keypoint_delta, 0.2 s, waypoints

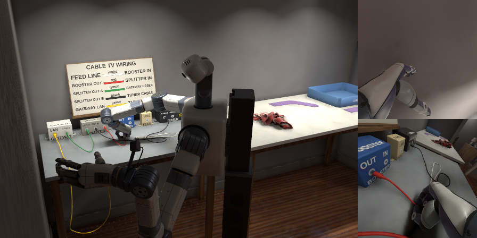R -335 847 1882, -10 96 26, 94 0 35, 0, tips 18 35 106, 19 50 108, 7 45 63, -10 42 56, -22 42 51. L -296 463 885, -63 -1 78, 77 9 63, 96, tips 15 12 123, 21 -106 124, 4 -106 125, -13 -107 122, -28 -104 102. Base. Camera 849, 0 36 93, 100 0 0

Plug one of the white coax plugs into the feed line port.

R500500500500500500500500500t501505500i501495499m500500501r500500500l501499500 L500500500 B500500500
